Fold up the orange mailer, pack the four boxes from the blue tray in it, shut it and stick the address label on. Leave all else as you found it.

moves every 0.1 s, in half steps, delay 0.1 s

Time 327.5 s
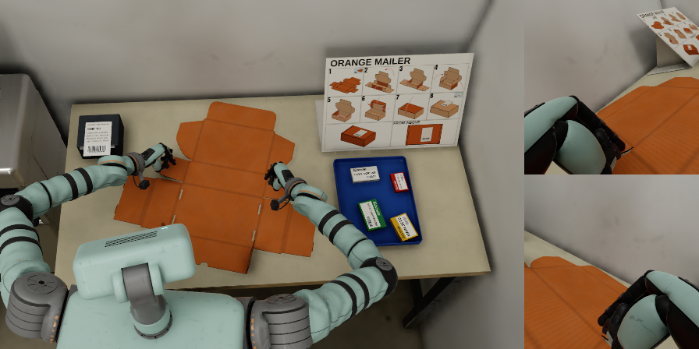C561 R511874454452585522487469594000t517537568i514540605m505537563e573821363 L446874464552585506459531414000t517463567i514460605m505463563e364814395

R448514506500478500500 L549514490500520500500
R451522508500482500500 L547522490499518502500
R451532508500486500500 L547530492499514502500
R459536504 L540536492500508500500
R471536499 L528538492
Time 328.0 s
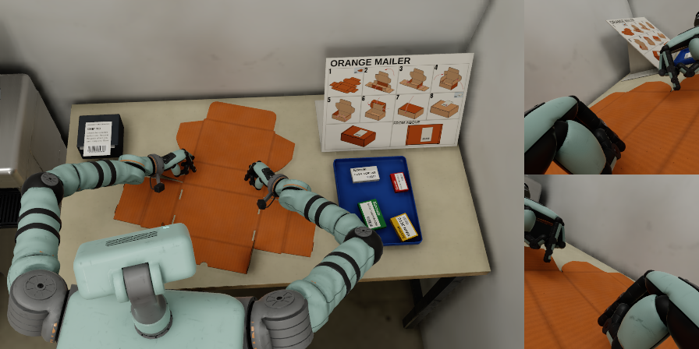C561 R497882457448585514472468591000t517537568i514540605m505537563e564814378 L460881462553585498446531422000t517463567i514460604m505463563e382805405

R482526496 L513528492
R492510498501500498500 L504510495
R499482496501502498500 L497482497500496500500
R504450495500506500500 L492450498500492500500
R510432495500506500500 L489432496
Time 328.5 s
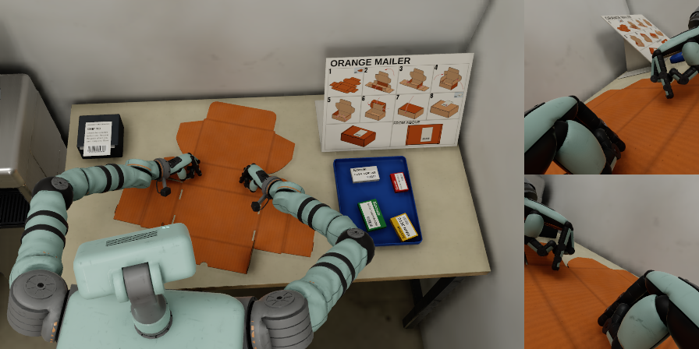C561 R495884457449585514473469591000t517537568i514540605m505537563e561818379 L462883462553585498447531421000t517463567i514460604m505463563e387809405

R513430493 L485430495
R523432482502506494500e537488470 L473434487503496505500
R543432465505510485500e545506443 L453434477508490513500e407540449
R561446452509514480500e548510429 L425446472514486517500e405546434
R576472445509516480500 L407468470514484517500
